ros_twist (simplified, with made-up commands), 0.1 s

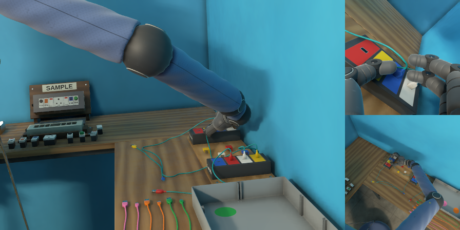R 904 118 84, 5 95 -32, 81 15 56, 17, tips 0 -21 159, 15 19 160, -15 19 160. Base. Camera 340 -1481 537, 23 94 -24, 97 -25 -6

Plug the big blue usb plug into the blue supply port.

twist: {linear: {x: -0.003, y: -0.023, z: 0.006}, angular: {x: 0.00, y: 0.00, z: 0.00}}
gripper: {position: 0.018}
thumb: {thumb_x: 0.000, thumb_y: 0.000, thumb_z: 0.000}
index: {index_x: 0.000, index_y: 0.000, index_z: 0.000}
middle: {middle_x: 0.000, middle_y: 0.000, middle_z: 0.000}
cmd_vel: {linear: {x: 0.000, y: 0.000}, angular: {z: 0.00}}
